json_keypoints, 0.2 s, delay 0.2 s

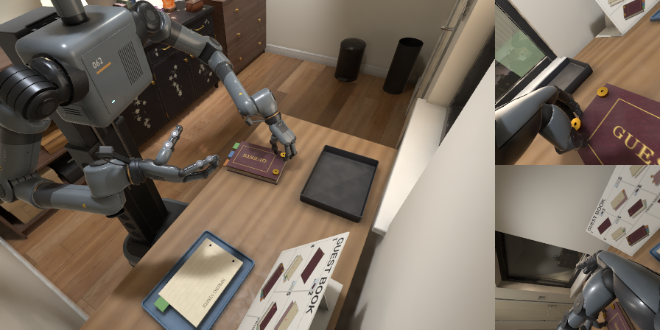R 429 -170 364, 41 89 21, 87 -31 -38, 96, tips 17 -13 122, 29 106 123, 6 107 125, -18 107 121. L 579 160 49, -2 0 -100, -91 41 2, 33, tips 16 -22 124, 26 -71 124, 6 -72 125, -13 -40 66. Camera 712 -590 812, -23 64 -73, 95 29 -5
{"right": {"points": [380.3, -276.8, 339.0, 378.5, -152.0, 385.8, 479.8, -188.2, 342.2], "thumb": [16.8, -12.7, 121.9], "index": [29.1, 106.0, 123.5], "middle": [5.6, 107.0, 124.6], "ring": [-18.0, 106.8, 121.1]}, "left": {"points": [581.3, 160.4, 169.0, 554.7, 171.0, 49.4, 603.1, 149.0, 48.5], "thumb": [16.2, -21.8, 123.6], "index": [25.7, -70.9, 124.5], "middle": [5.6, -72.0, 124.8], "ring": [-13.1, -40.5, 66.5]}}

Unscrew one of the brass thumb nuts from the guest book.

{"right": {"points": [380.5, -277.5, 338.8, 378.9, -152.7, 385.7, 480.1, -188.9, 342.0]}, "left": {"points": [583.0, 162.8, 169.1, 570.1, 186.9, 49.3, 592.9, 139.1, 48.9], "thumb": [16.3, -21.9, 123.6], "index": [25.8, -70.7, 124.4], "middle": [5.6, -71.5, 124.4], "ring": [-13.3, -40.4, 66.2]}}
